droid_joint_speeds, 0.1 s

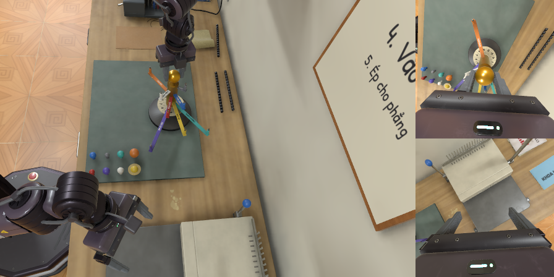R joints 20 7 -21 100 -1 -91 29, 596 -125 281, 47 -5 -88, -10 -99 1, 110. L joints 93 54 -113 73 -71 7 57, 535 407 229, 0 0 -100, 80 60 0, 42. Torso joints 901. Base. Camera 672 -252 984, 3 52 -85, 96 22 16

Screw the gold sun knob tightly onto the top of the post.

[-0.01, 0.00, 0.00, -0.01, 0.00, 0.02, 0.00, 0.00, 0.39, -0.10, -0.69, 0.10, 0.33, 0.30, -1.76, 0.72, 0.006, 0.000, 0.000, 0.00]
